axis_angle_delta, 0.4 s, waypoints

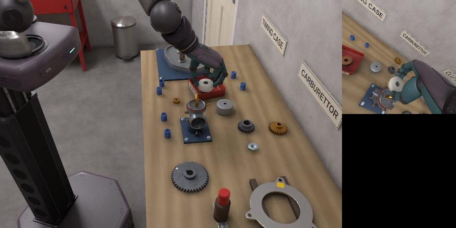R 579 116 181, 0 0 -100, 93 36 0, 38, tips 15 19 125, 24 71 125, 7 72 126, -10 42 56, -22 42 51. Base. Camera 714 -616 687, -24 72 -65, 95 31 -2

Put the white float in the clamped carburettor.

position: -2.1 -2.3 0.1; rotation: -0.12 0.06 0.99 0.5; gripper: 2.3; thumb: 0.0 1.0 -0.1; index: 0.0 -0.5 -0.1; middle: 0.0 -0.5 -0.1; ring: 0.0 0.0 0.0; little: 0.0 0.0 0.1
